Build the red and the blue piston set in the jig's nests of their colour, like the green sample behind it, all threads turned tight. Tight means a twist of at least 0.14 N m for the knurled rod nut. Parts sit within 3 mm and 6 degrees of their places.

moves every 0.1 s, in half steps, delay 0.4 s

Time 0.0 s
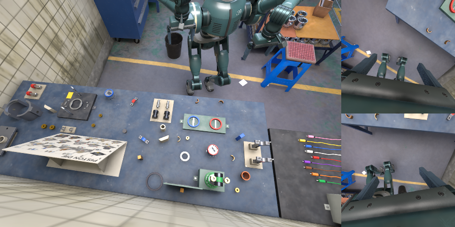C566 R511648423500600500402500482110e473616484 L607657402500600500402500482110e651616461

hold
R500496500 L500496500
R500488500e500488500 L500488500e500488500
R500476500e500474500 L500474500e500474500
R500464500e500462500 L500462500e500462500
R500454500e502456500 L500454500e498458500
R500446500e504454500 L500448500e496456500
R500450500e502456500 L500452500e498458500
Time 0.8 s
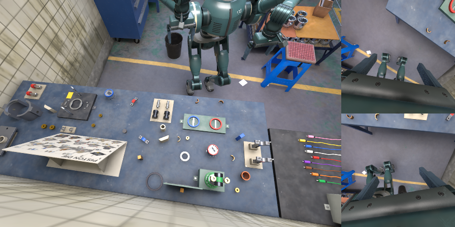C566 R511646423500600500402500482110e473615484 L607656402500600501402500482110e651615461

R500458500e500458500 L500456500e500458500
R500460500e500458500 L500460500e500458500
R500458500e500458500 L500458500e500458500
R500460500e500458500 L500460500e500458500
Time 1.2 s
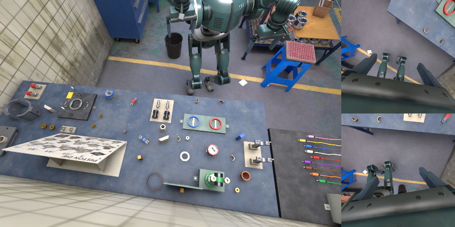C566 R511636423500600500402500482110e473606484 L608645402500600500402500482110e651607461

R500460500e498458500 L500460500e500458500
R500460500e498458500 L500460500e500458500
R500458500e500458500 L500458500e502458500
R500456500e500458500 L500456500e500458500
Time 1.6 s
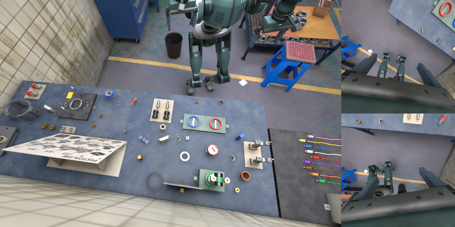C566 R511627423500600500402500482110e473597484 L607636402500600500402500482110e651598461

R500456500e500458500 L500458500e500458500
R500460500e500458500 L500460500e500458500
R500460500e500458500 L500460500e500458500
R500462500e498460500 L500462500e502458500
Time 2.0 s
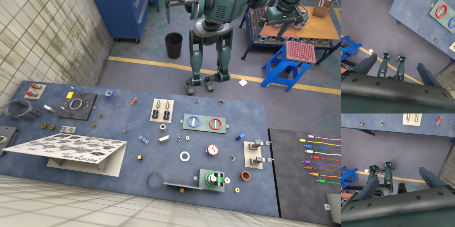C566 R511617423500600500402500482110e473586484 L607626402500600500402500482110e651587461

R500468500e496462500 L500468500e504458500
R500482500e496474500 L500480500e504470500
hold
hold
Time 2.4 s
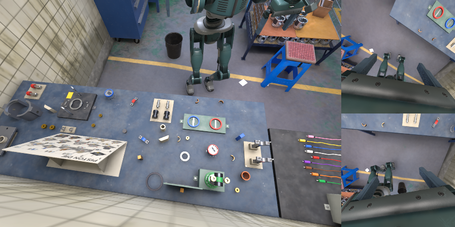C566 R511609423500600500402500482110e473579484 L607619402500600501402500482110e651580461

R500498500
hold
hold
hold
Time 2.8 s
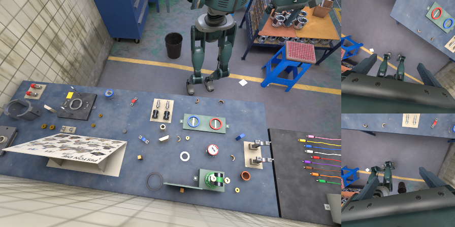C566 R511606423500600500402499482110e473574484 L607616402500600500402500482110e651574461

R498500500
R496502502500502496500
R494504504501504492500e491506509
R490508505501506490500
R488510507501506488500e485512517
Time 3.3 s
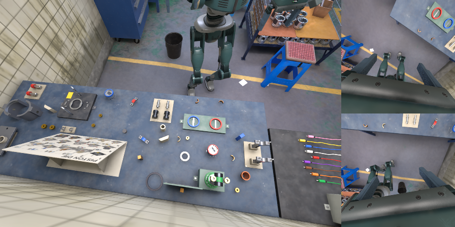C566 R511606423500600500402500482110e473574484 L607615402500600501402500482110e651574461

R487514507501508482500e482518523
R487514509500508478500e480522526
R487518509502510476500e476528526
R489520511502510472500e472532526
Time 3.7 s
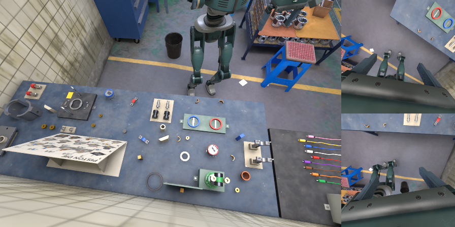C566 R509607424505600500401505486110e471575485 L607615402500600500402500482110e651574461

R493522511502510468500e470538526
R497526508503510466500e470544524
R502528506505510461500e471548520
R508526505505508460500e471554518
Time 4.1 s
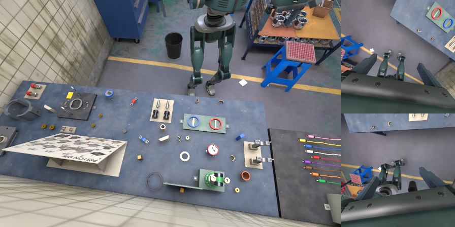C566 R507611426522598500403522492110e466580490 L607615402500600501402500482110e651574461

R514524505505506458500e473556514
R522524502507506455500
R530522500507504455500
R538520497508502453500e479562494
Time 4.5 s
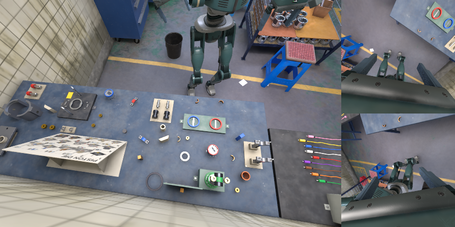C566 R506616427547588500412547500110e460589495 L607615402500600501402500482110e651574461

R546514496510500453500e481566487
R552510494511498455500e484566479
R556506494513496457500e490558471
R560502495515494459500e493554466
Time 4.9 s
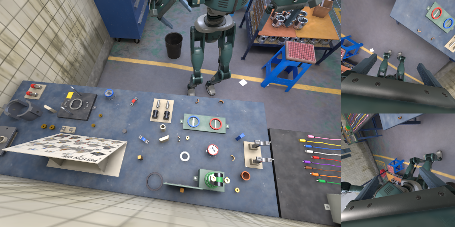C566 R511621428573568501432573505110e454601497 L607615402500600501402500482110e651574461

R564496495515492461500e497548460
R566492497517490465500e499542456
R568492499518490469500e502532454
R566490501518490473500e504524454
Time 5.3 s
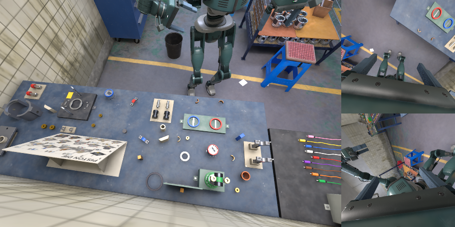C566 R524623427593536509463592513110e451617491 L607615402500600500402500482110e651574461

R564490503518488477500
R564488503519488481500
R563490505519490487500e510510453
R559492508519490490500e513494459 Le504496500
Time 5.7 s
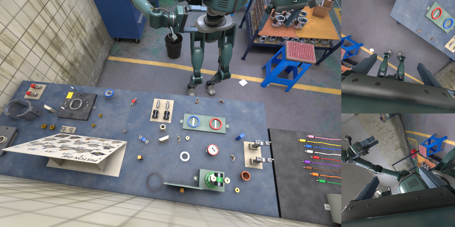C566 R538621426597512519484596523110e452625482 L607615402500600501402500482110e651574461

R553494508517492493500e513486463 Le502502500
R553494508518492495500e517486461
R551498508520492498500e515482463 Le500502500
R543502507516494501500e514482471
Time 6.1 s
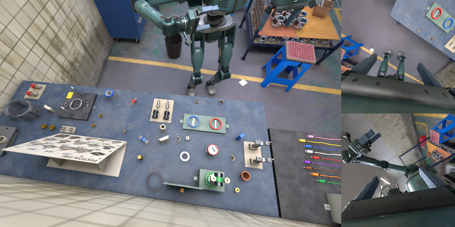C566 R549619427596499527492594534110e454627474 L607615402500600500402500482110e651574461

R535502507512496501500e510486477
R529502506510496501500e509488481
R523504506510498503500e509488485
R518502503508498503500e505488490
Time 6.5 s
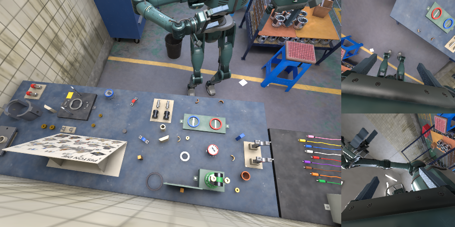C566 R560618429594492532492589546110e457624465 L608615402500600500402500482110e651574461

R514502503e505486492
R510502501502500502500
hold
R502500500502500500500
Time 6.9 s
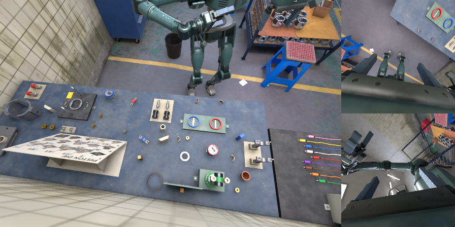C566 R566619430594491534489585552110e459621461 L607615402500600500402500482110e651574461

hold
R500500500
hold
R500498498502502500470 L498500500500500502470
